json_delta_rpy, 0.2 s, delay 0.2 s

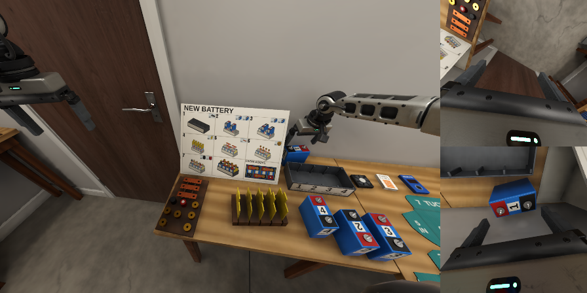R 535 -435 125, 24 -3 -97, 11 99 0, 110. L 490 320 322, 0 0 -100, 0 100 0, 110. Base. Camera 122 -14 534, 73 -13 -67, -17 -98 0

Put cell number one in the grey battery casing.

{"right": {"position": {"x": -2.9, "y": 2.6, "z": -8.5}, "rotation": {"roll": 0.6, "pitch": 3.4, "yaw": 0.0}}}
